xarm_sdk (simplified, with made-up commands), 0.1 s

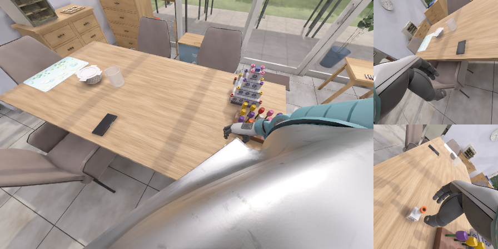R 187 -366 143, 0 0 -100, 91 41 0, 50, tips 15 14 124, 21 79 125, 4 80 125. L 419 401 319, 0 0 -100, -99 10 0, 41, tips 15 -19 124, 21 -75 126, 4 -75 125. Base. Head -34 57. Camera 100 -39 672, 45 -31 -84, -57 -82 0
right.set_servo_cartesian([187.3, -365.7, 143.4, -179.9, 0.2, 114.4])
right.set_gripper_position(445)
right.move_thumb(15.3, 14.1, 124.2)
right.move_index(21.1, 79.1, 125.4)
right.move_middle(3.7, 79.6, 125.2)
left.set_servo_cartesian([418.7, 400.8, 318.6, -179.9, 0.1, -95.8])
left.set_gripper_position(366)
left.move_thumb(14.7, -18.9, 124.0)
left.move_index(21.1, -75.4, 125.6)
left.move_middle(3.8, -75.2, 125.4)
base.move(0.0, 0.0, 0.0)
head.move(-34.5, 57.3)

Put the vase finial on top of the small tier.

right.set_servo_cartesian([185.0, -356.7, 130.4, -180.0, 0.1, 115.5])
right.move_thumb(14.5, 14.0, 124.2)
right.move_index(21.0, 78.9, 125.3)
right.move_middle(3.8, 80.2, 125.2)
left.set_servo_cartesian([418.8, 400.8, 318.6, -179.9, 0.1, -95.8])
left.set_gripper_position(371)
left.move_thumb(14.8, -18.7, 124.0)
left.move_index(21.0, -76.0, 125.5)
left.move_middle(3.8, -75.9, 125.3)
head.move(-34.4, 57.3)
